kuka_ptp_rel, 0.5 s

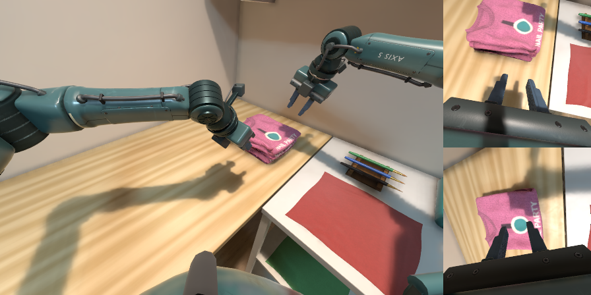R joints 116 47 -109 76 -80 75 -100, 604 -312 966, 35 6 -93, -74 -59 -32, 36. L joints 100 16 -92 102 72 -59 41, 480 -101 925, 43 -46 -78, -78 -62 -7, 36. Torso joints 264. Base. Camera 115 -8 1204, 78 -7 -63, -9 -100 0

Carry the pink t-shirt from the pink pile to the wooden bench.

R: PTP_REL {A1 -4.08, A2 -3.63, A3 -2.60, A4 -8.33, A5 -1.29, A6 2.17, A7 -5.82}
L: PTP_REL {A1 -2.05, A2 -14.17, A3 -1.56, A4 -16.62, A5 -0.86, A6 2.96, A7 -1.62}
